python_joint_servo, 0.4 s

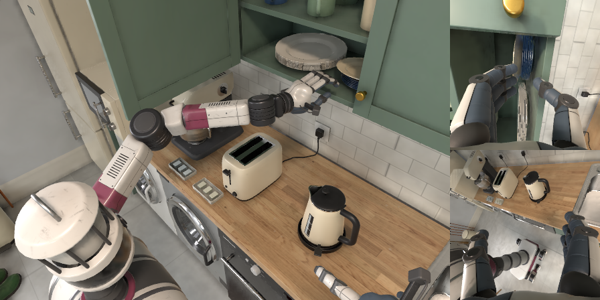R joints 155 86 75 116 -52 -83 112, 380 -316 1448, 48 58 -66, 47 -81 -37, 126, tips 0 -75 145, 23 74 147, 0 74 147, -23 74 147. L joints 117 21 78 69 40 37 -106, 811 79 1509, 98 -20 -7, -7 1 -100, 27, tips 0 23 145, 23 -21 146, 0 -22 146, -23 -21 146. Torso joints 351. Camera 51 -397 2045, 45 60 -66, 75 -65 -8
right.servo_j([2.707, 1.501, 1.309, 2.020, -0.908, -1.446, 1.962])
right.gripper.move(0.126)
right.move_thumb(0.000, -0.075, 0.145)
right.move_index(0.023, 0.074, 0.147)
right.move_middle(0.000, 0.074, 0.147)
right.move_ring(-0.023, 0.074, 0.147)
left.servo_j([2.035, 0.366, 1.355, 1.209, 0.691, 0.641, -1.859])
left.gripper.move(0.027)
left.move_thumb(0.000, 0.023, 0.145)
left.move_index(0.023, -0.021, 0.146)
left.move_middle(0.000, -0.022, 0.146)
left.move_ring(-0.023, -0.021, 0.146)
torso.move(0.351)

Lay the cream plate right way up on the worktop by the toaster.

left.servo_j([2.004, 0.167, 1.312, 0.794, 0.881, 0.452, -2.056])
left.move_index(0.023, -0.022, 0.147)
left.move_middle(0.000, -0.021, 0.146)
